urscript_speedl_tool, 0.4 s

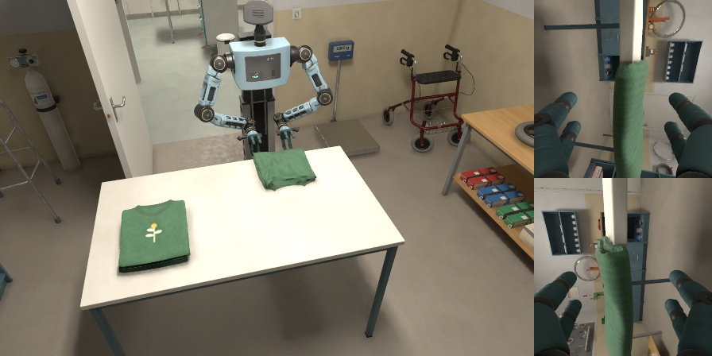R -87 1216 1769, 23 17 -96, -4 99 16, 100, tips 18 -58 131, 19 58 131, -19 58 131, -19 -58 131. L 101 1217 1815, 23 17 -96, 4 -99 -17, 99, tips 19 58 131, 19 -58 131, -19 -58 131, -19 58 131. Base. Camera 1215, -1 63 78, 100 2 0

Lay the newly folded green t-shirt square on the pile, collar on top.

speedl(in_tool([-0.001, 0.003, 0.004, 0.00, 0.00, 0.00]), a=5) # right
rq_move(28) # right
set_thumb([0.000, 0.000, 0.000]) # right
set_index([0.000, 0.000, 0.000]) # right
set_middle([0.000, 0.000, 0.000]) # right
set_ring([0.000, 0.000, 0.000]) # right
speedl(in_tool([0.000, -0.004, 0.004, 0.00, 0.00, 0.00]), a=5) # left
rq_move(29) # left
set_thumb([0.000, 0.000, 0.000]) # left
set_index([0.000, 0.000, 0.000]) # left
set_middle([0.000, 0.000, 0.000]) # left
set_ring([0.000, 0.000, 0.000]) # left
set_base([0.000, 0.000, 0.000])
